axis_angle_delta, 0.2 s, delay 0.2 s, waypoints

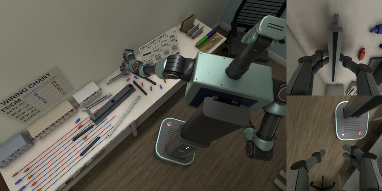R 130 -256 33, -5 4 -100, 2 100 4, 45, tips 0 -31 145, 12 30 146, -12 30 146. L 335 663 25, -23 22 -95, -64 -76 -2, 18, tips 0 18 144, 12 -17 146, -12 -17 146. Base. Camera -419 256 1271, 42 12 -90, 28 -96 0

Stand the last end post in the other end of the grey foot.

right position: -0.1 0.0 0.0; gripper: 4.5; thumb: 0.0 0.0 0.0; index: 0.0 0.0 0.0; middle: 0.0 0.0 0.0
left position: 0.3 -0.8 7.4; rotation: -0.82 0.31 -0.48 0.6; gripper: 0.4; thumb: 0.0 -3.0 -1.6; index: 0.0 2.4 -1.1; middle: 0.0 2.6 -1.2
base: 0.0 0.0 0.0
